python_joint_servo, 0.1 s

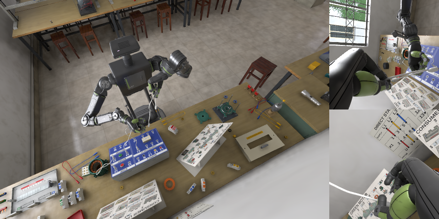R joints 36 50 -38 132 12 -38 140, 492 -85 1136, 37 93 1, 93 -37 0, 11, tips 18 29 106, 17 65 107, 6 43 74, -10 41 66, -21 39 60. L joints 111 15 -44 61 112 -99 -70, 468 15 1366, 47 -35 -81, 58 81 -1, 0, tips 13 -42 126, 17 -50 125, 6 -45 63, -10 -43 56, -22 -42 51. Torso joints 412. Base. Camera 928 -137 2018, -47 20 -86, 46 89 -4
right.servo_j([0.631, 0.876, -0.666, 2.308, 0.215, -0.668, 2.445])
right.gripper.move(0.011)
right.move_thumb(0.018, 0.029, 0.106)
right.move_index(0.017, 0.065, 0.107)
right.move_middle(0.006, 0.043, 0.074)
right.move_ring(-0.010, 0.041, 0.066)
right.move_little(-0.021, 0.039, 0.060)
left.servo_j([1.943, 0.267, -0.772, 1.070, 1.959, -1.726, -1.223])
left.gripper.move(0.000)
left.move_thumb(0.013, -0.042, 0.126)
left.move_index(0.017, -0.050, 0.125)
left.move_middle(0.006, -0.045, 0.063)
left.move_ring(-0.010, -0.043, 0.056)
left.move_little(-0.022, -0.042, 0.051)
torso.move(0.412)
base.move(0.000, 0.000, 0.000)

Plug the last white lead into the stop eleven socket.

right.servo_j([0.633, 0.873, -0.667, 2.309, 0.213, -0.671, 2.445])
right.move_thumb(0.018, 0.028, 0.106)
right.move_index(0.018, 0.066, 0.107)
right.move_middle(0.006, 0.044, 0.074)
left.servo_j([1.942, 0.270, -0.771, 1.073, 1.960, -1.726, -1.223])
left.move_thumb(0.017, -0.067, 0.116)
left.move_index(0.022, -0.028, 0.114)
left.move_little(-0.021, -0.042, 0.051)
base.move(-0.004, -0.045, -0.012)
